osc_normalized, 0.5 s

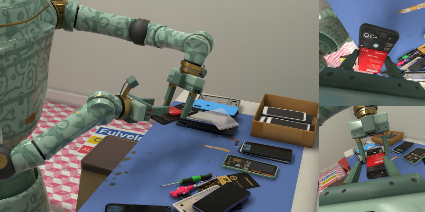R 570 62 152, 48 85 -22, 87 -49 1, 60. L 610 110 125, -19 -35 -92, 88 -48 0, 71. Camera 1006 -1173 753, -30 86 -42, 94 35 4

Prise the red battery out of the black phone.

[0.015, -0.056, -0.034, 0.000, 0.000, 0.000, -0.09, 0.000, 0.000, 0.000, 0.000, 0.000, 0.000, -0.11]
